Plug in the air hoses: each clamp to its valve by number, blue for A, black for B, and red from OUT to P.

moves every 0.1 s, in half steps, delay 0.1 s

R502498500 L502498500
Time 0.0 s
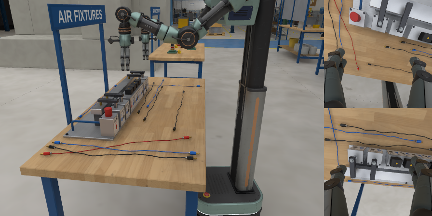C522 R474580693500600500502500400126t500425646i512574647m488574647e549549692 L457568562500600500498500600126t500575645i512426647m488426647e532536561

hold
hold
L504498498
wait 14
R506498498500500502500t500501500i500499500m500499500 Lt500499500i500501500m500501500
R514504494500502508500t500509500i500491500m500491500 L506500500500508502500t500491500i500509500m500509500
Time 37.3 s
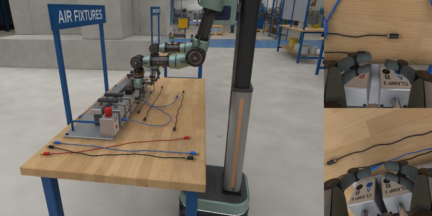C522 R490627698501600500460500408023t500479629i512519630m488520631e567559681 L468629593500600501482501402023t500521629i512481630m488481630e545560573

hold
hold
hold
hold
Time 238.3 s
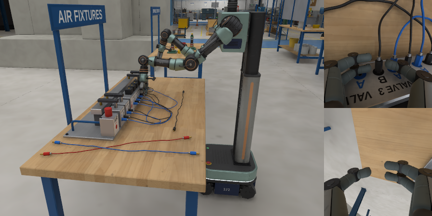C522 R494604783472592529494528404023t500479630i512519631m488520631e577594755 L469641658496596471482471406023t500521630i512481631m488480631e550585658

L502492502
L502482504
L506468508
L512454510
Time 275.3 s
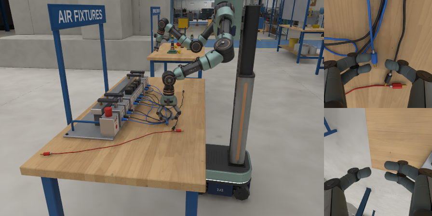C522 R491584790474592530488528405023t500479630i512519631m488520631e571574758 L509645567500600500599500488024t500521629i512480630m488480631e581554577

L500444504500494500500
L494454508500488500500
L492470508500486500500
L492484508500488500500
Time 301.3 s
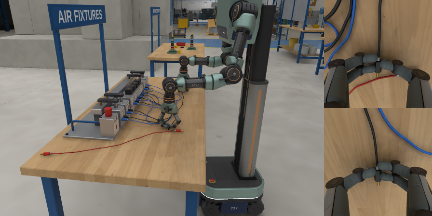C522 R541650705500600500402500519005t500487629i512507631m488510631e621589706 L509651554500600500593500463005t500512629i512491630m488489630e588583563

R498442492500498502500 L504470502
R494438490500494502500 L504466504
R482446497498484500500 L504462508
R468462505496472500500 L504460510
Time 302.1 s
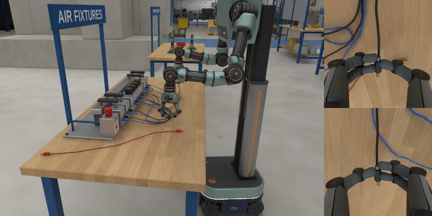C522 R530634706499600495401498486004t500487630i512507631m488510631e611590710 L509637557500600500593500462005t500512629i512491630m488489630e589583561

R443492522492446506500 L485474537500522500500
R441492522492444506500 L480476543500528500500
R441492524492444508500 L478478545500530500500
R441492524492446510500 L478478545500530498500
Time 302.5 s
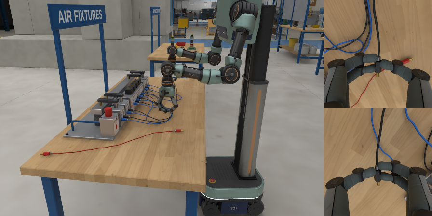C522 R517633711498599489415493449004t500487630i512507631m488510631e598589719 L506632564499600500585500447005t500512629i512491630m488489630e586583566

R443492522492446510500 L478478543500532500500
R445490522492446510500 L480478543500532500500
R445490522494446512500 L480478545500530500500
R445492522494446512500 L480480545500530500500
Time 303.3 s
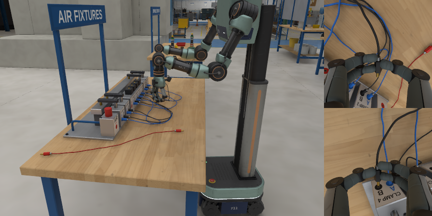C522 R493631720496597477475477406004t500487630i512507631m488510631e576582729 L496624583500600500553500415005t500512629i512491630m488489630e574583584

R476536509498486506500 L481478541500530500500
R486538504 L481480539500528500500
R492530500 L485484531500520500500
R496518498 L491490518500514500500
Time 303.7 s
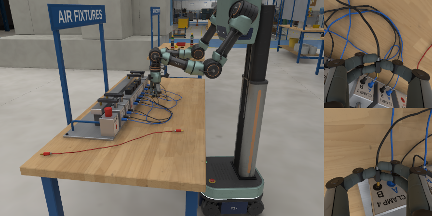C522 R488638721496597475484475405004t500487630i512507631m488510631e570579729 L491620591500600500535500406005t500512629i512491630m488489630e569580591

R500508498 L498496508
hold
L502496500500500502500
hold
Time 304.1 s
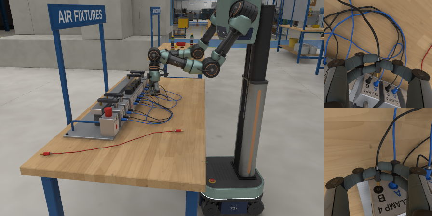C522 R487640721495597476484475405004t500487630i512507631m488510631e569579728 L490619593500600500531500405005t500512629i512491630m488489630e568579594

L502498500
hold
hold
R502498498500498500500 L504500498
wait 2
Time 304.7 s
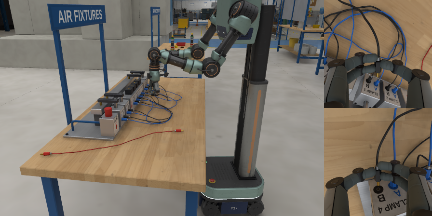C522 R487640721495597476484475404004t500487630i512507631m488510631e569579728 L490619593500600500531500405005t500512629i512491630m488489630e568580594

L502498498
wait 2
R500496500
R496498500500502498500 Lt500477481i500520485m500522485
R490498502
R486498502502500498500
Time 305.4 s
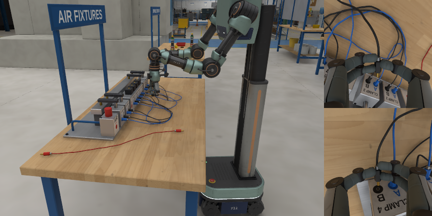C522 R487640721496597476484475404004t500487630i512507631m488510631e569578728 L490619593500600500531500405005t500512629i512491630m488489630e568580594

R486500502
R484498503
R484498505
R480496505
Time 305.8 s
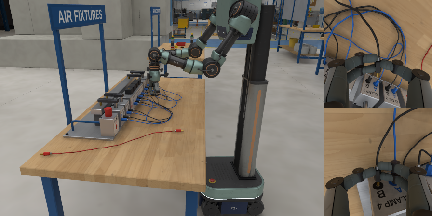C522 R483641722497597476484476404004t500487630i512507631m488510631e564576727 L490619593500600500531500405005t500512629i512491630m488489630e568580594

R474496505
R470496505
R462494505
R460494507
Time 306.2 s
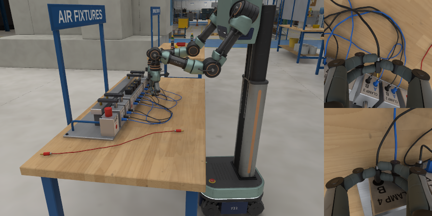C522 R481641722498597476483476404004t500487630i512507631m488510631e560573726 L491619593499600500531500405005t500512629i512491630m488489630e568580594

R458494507
R456492508
hold
hold
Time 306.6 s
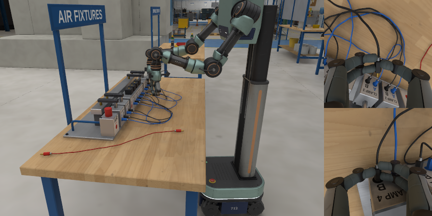C522 R480641723499597476483476404004t500487630i512507631m488510631e556570726 L492619593499600500531500405005t500512629i512491630m488489630e568579593

hold
hold
R470494505
R484496503
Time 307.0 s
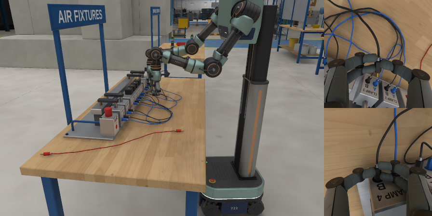C522 R479641723498597476484476404004t500487630i512508631m488510631e556571726 L492619593499600500531500405005t500512629i512491630m488489630e568579593

R496496500
R506498498
R506498498
R506498498
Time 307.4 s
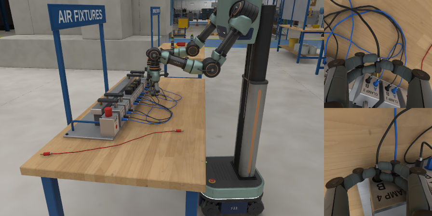C522 R480641723497597477484476404004t500487630i512507631m488510631e560574726 L490620593500600500531500405005t500512629i512491630m488489630e568580593

hold
hold
Rt500526479i500477483m500477484
Rt500519485i500485489m500484489
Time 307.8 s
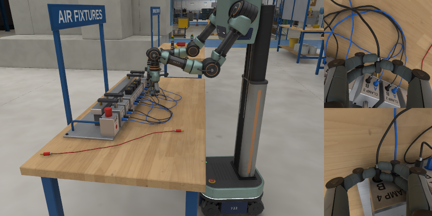C522 R480641723496597477484476404004t500487630i512507631m488510631e561574727 L490619593500600500531500405005t500512629i512491630m488489630e568580593

Rt500505495i500500496m500498496
Rt500493500i500511499m500508499
Rt500491501i500513499m500510499
Rt500490502i500513501m500510500
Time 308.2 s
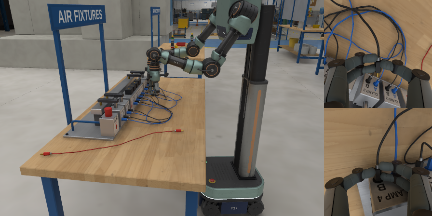C522 R480641723497597476484476404010t500485629i512512630m488513630e561574727 L490619593500600500531500405005t500512629i512491630m488489630e568580593

Rt500495501i500506501m500505501 Lt500477482
Rt500499499i500501500
Rt500501499i500499500
R500498500m500499500
hold
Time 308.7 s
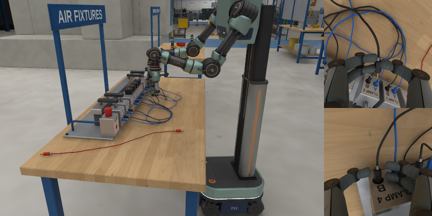C522 R480641722497597476484476404025t500479629i512520630m488520631e561574727 L490619593500600500531500405005t500512629i512491630m488489630e568580593

hold
R500496500
R500490500
R502484502
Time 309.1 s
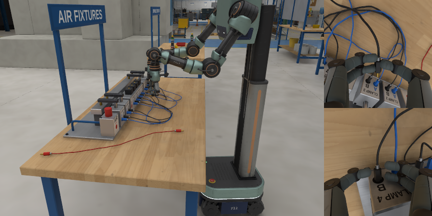C522 R480641723497597476484476404024t500479629i512520630m488520631e561574727 L490619593500600500531500405005t500512629i512491630m488489630e568580593

R506472506
R510460508
R516450505
R522450501
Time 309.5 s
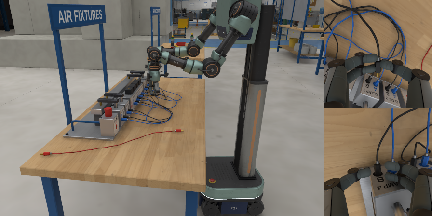C522 R481634724497597477484476404023t500479629i512520630m488520631e562574728 L490619593500600500531500405005t500512629i512491630m488489630e568580593

R520456497
R516470497
R510484498
hold
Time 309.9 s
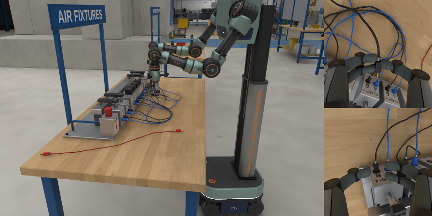C522 R484627724497597477484476404023t500479629i512520630m488520631e565576730 L490619593500600500531500405005t500512629i512491630m488489630e568580593

hold
hold
B500499497
B500494486
B500487470
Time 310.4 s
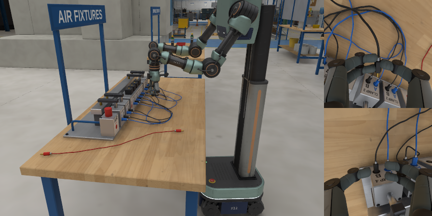C522 R484627724497597476483476404023t500479629i512520630m488520631e566576731 L490619593500600500530500405005t500512629i512491630m488489630e568580594

B500480455
R502500510 B500475443
B500470433
B500468428
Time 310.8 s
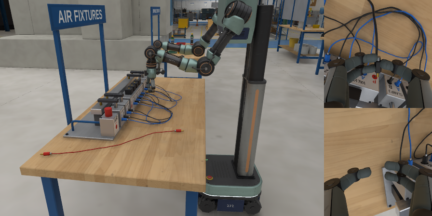C522 R494627747494597477472477407023t500479629i512520630m488520631e576576744 L484620616500600500519500402005t500512629i512491630m488489630e562580608

B499468426
B499469427
B499471431
B500474439
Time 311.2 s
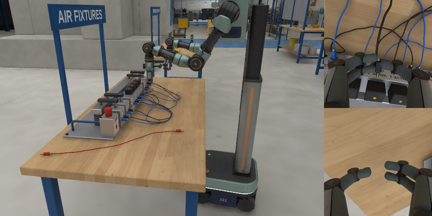C522 R518627786489597478453476415023t500479629i512520630m488520631e597576766 L481619660500600500498500400005t500512629i512491630m488489630e555580635

B500480453
B500485466
B500492482
hold
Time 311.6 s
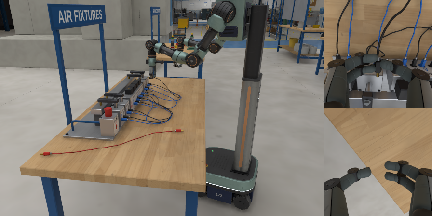C522 R539627810486597480441476423023t500479629i512520630m488520631e614576778 L485619691499600499483499401005t500512629i512491630m488489630e554580655

hold
hold
hold
hold
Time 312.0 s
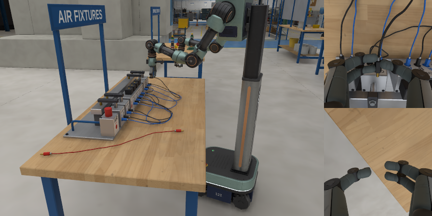C522 R540626810486597481441476423023t500479629i512520630m488520631e616576778 L484620691499600500483500402005t500512629i512491630m488489630e554580656

hold
hold
hold
L500500496
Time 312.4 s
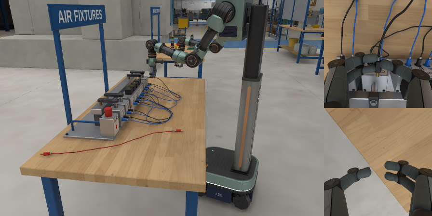C522 R541627810486597480441476423023t500479629i512520630m488520631e616576778 L485619692499600500482500402005t500512629i512491630m488489630e554580656

L500504488496500500500
L499512476490500502500
L498522456480500503500
L496532440474498505500
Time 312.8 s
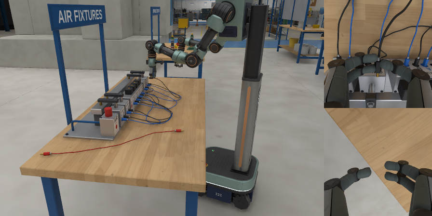C522 R541627810486597481441476423023t500479629i512520630m488520631e616576778 L484621690499600497483497402005t500512629i512491630m488489630e554580655

L492538434470498505500
L492544436472498505500
L490546452478500505500
L489548468486500502500
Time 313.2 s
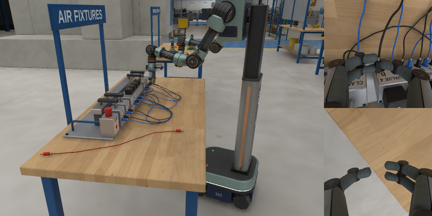C522 R541627810486597481441476423023t500479629i512520630m488520631e616576778 L483629677496597477484477404005t500512629i512491630m488489630e555581653

L490544486
L490540496
L492528500
L496516500
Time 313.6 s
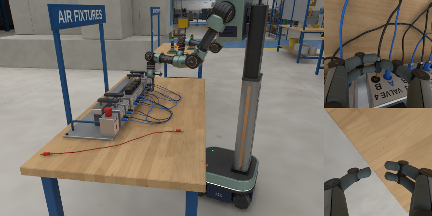C522 R541627810486597481441476423023t500479629i512520630m488520631e616576778 L480639673496596471484471406005t500512629i512491630m488489630e554581653

hold
Lt500478483i500520484m500522484
hold
hold
